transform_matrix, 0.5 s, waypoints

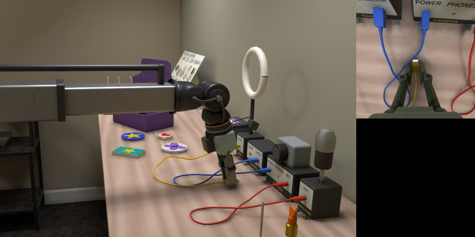R 995 97 24, 25 3 -97, 10 -99 0, 16. Base. Camera 656 -770 408, 22 95 -24, 98 -22 1
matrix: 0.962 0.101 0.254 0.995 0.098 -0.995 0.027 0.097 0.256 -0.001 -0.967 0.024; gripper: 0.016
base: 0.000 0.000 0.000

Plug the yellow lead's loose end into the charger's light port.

matrix: 0.962 0.101 0.255 1.008 0.098 -0.995 0.027 0.153 0.256 -0.001 -0.967 0.083; gripper: 0.000
